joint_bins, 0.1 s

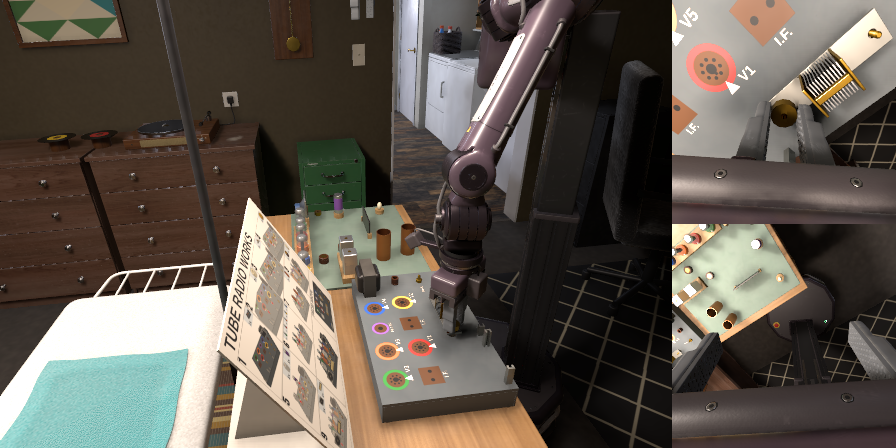R joints 149 -11 -117 70 -78 67 164, 436 88 574, 0 0 -100, 0 -100 0, 110. L joints 57 110 -123 90 -25 10 53, 86 628 78, 0 0 -100, -35 -94 0, 22. Torso joints 934. Base. Camera 41 1250 595, 35 -81 -46, -93 -37 -5

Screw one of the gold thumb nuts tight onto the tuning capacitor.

128 128 128 128 128 128 128 255 128 128 128 127 128 129 128 86 128 128 128 128
